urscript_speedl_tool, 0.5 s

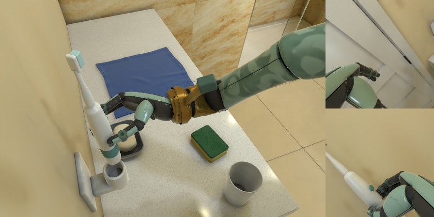R -93 295 213, -61 6 -79, -79 -3 61, 22, tips 12 23 104, 17 57 105, 4 58 105. L 182 192 -88, 0 100 0, 94 0 35, 81, tips 13 10 103, 18 -89 104, 3 -89 105. Camera 593, -1 75 66, 100 2 0

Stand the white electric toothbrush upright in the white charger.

speedl(in_tool([-0.016, -0.002, 0.006, -0.04, 0.11, 0.05]), a=5) # right
rq_move(233) # right
set_thumb([0.000, 0.000, 0.000]) # right
set_index([0.000, 0.000, 0.000]) # right
set_middle([0.000, 0.000, 0.000]) # right
speedl(in_tool([0.000, 0.000, 0.000, 0.00, 0.00, 0.00]), a=5) # left
rq_move(0) # left
set_thumb([0.000, 0.000, 0.000]) # left
set_index([0.000, 0.000, 0.000]) # left
set_middle([0.000, 0.000, 0.000]) # left
